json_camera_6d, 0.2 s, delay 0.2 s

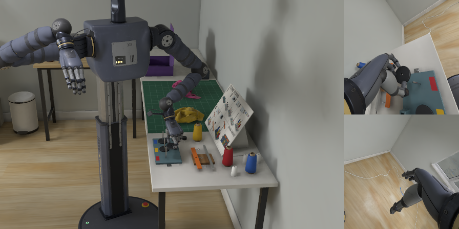R -355 -110 1502, -2 91 42, 47 38 -79, 96, tips 15 -12 123, 21 106 124, 4 106 125, -13 107 122, -28 104 102. L -2 166 2073, -2 91 42, -46 -39 80, 31, tips 16 -16 109, 17 -79 108, 6 -45 64, -10 -43 57, -22 -42 52. Base. Camera 1903, 2 -91 -42
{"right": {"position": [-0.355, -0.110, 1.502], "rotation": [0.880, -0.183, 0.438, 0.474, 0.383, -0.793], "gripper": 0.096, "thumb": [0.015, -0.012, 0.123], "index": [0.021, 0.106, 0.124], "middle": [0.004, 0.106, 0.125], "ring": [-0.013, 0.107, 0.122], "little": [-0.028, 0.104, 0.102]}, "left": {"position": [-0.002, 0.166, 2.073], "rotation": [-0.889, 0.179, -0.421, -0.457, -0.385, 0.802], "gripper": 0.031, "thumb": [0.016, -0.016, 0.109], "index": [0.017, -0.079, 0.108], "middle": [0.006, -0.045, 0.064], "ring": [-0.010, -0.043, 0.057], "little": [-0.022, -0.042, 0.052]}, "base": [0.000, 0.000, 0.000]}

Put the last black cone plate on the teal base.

{"right": {"position": [-0.355, -0.110, 1.502], "rotation": [0.880, -0.183, 0.438, 0.474, 0.383, -0.793], "gripper": 0.096, "thumb": [0.015, -0.012, 0.123], "index": [0.021, 0.106, 0.124], "middle": [0.004, 0.106, 0.125], "ring": [-0.013, 0.107, 0.122], "little": [-0.028, 0.104, 0.102]}, "left": {"position": [-0.031, 0.157, 2.092], "rotation": [-0.900, 0.168, -0.402, -0.435, -0.393, 0.810], "gripper": 0.016, "thumb": [0.017, -0.032, 0.104], "index": [0.019, -0.062, 0.103], "middle": [0.006, -0.045, 0.064], "ring": [-0.011, -0.043, 0.057], "little": [-0.022, -0.041, 0.052]}, "base": [0.000, 0.000, 0.000]}
